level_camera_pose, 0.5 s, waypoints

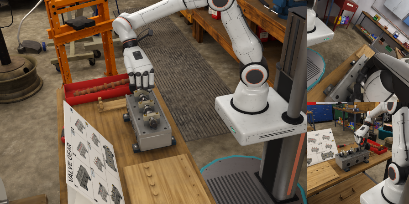R -76 803 1286, 0 100 0, 42 0 -91, 0, tips 25 53 155, 26 78 157, 9 63 97, -14 59 86, -31 57 78. Base. Camera 958, -3 56 83, 100 5 0
R481701572500600500542500409000t500500500i500500500m500500500r500500500l500500500 B500500500

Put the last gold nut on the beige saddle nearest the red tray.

R481701572500600500490500401000t501509496i501493496m500500496r500501496l501501497
